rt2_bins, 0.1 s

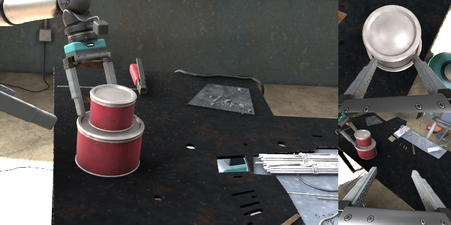R 400 -78 291, 41 72 -55, 87 -48 2, 80. L 346 335 113, 40 -26 -88, -53 -84 1, 80. Camera 671 -563 551, -17 89 -42, 96 24 13

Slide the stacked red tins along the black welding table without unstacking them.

0 128 128 128 128 128 128 0 128 128 126 128 128 128 0
